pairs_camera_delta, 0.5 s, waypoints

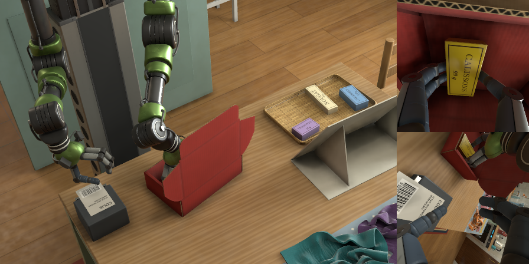R -261 122 1551, 78 54 32, 61 -55 -56, 54, tips 0 -36 134, 12 35 135, -12 35 135. L -45 150 1692, 17 81 56, 73 -49 48, 50, tips 0 33 145, 12 -34 147, -12 -33 147. Base. Camera 1293, -7 -73 -68

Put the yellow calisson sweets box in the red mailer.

R: position x=+0 y=-1 z=+0 rotation rx=-0.1 ry=+0.0 rz=+0.0 grip=+1 thumb thumb_x=+0 thumb_y=+0 thumb_z=-1 index index_x=+0 index_y=+0 index_z=+0 middle middle_x=+0 middle_y=+0 middle_z=+0 | L: position x=+2 y=+9 z=+10 rotation rx=+2.1 ry=+0.1 rz=+0.1 grip=+9 thumb thumb_x=+0 thumb_y=+5 thumb_z=+0 index index_x=+0 index_y=-5 index_z=+0 middle middle_x=+0 middle_y=-5 middle_z=+0 | base forward=+0 left=+0 turn_left=+0.0
